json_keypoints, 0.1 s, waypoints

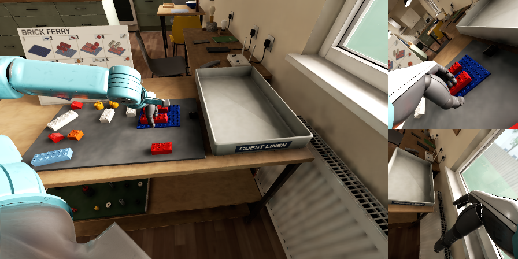R 464 -115 350, 0 0 -100, 100 0 0, 96, tips 15 -12 123, 21 106 124, 4 106 125. L 462 405 52, 2 1 -100, -78 -62 -2, 38, tips 15 -20 124, 21 -72 125, 4 -73 124. Base. Camera 194 45 427, 58 40 -71, 56 -83 0
{"right": {"points": [463.5, -115.5, 470.5, 405.7, -115.3, 350.4, 521.7, -115.4, 350.5], "thumb": [15.0, -12.0, 123.1], "index": [21.2, 105.6, 124.3], "middle": [4.0, 106.3, 125.3]}, "left": {"points": [459.9, 403.6, 172.3, 439.7, 386.8, 51.6, 484.9, 422.8, 52.9], "thumb": [15.2, -19.8, 124.2], "index": [20.7, -72.4, 124.8], "middle": [3.9, -72.8, 123.9]}, "base": [0.0, 0.0, 0.000]}

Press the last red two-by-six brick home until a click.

{"right": {"points": [465.4, -114.5, 469.5, 407.3, -114.5, 349.6, 523.3, -114.5, 349.5]}, "left": {"points": [458.9, 403.9, 151.3, 435.7, 385.3, 31.3, 482.1, 422.1, 31.3], "thumb": [15.3, -19.5, 124.3], "index": [20.9, -73.4, 125.3], "middle": [3.9, -74.8, 125.9]}, "base": [-0.1, -0.2, 0.000]}
